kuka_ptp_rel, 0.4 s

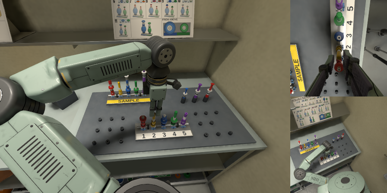R joints -65 111 68 125 60 94 19, 573 -24 157, 0 0 -100, -99 -11 0, 21. Torso joints 559. Base. Camera 239 3 535, 74 3 -67, 4 -100 0

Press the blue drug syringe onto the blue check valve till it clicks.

PTP_REL {A1 10.66, A2 0.35, A3 1.92, A4 -9.75, A5 1.57, A6 3.07, A7 -1.31}
GRIP(34.0)
SET_torso({t1 -1.1})
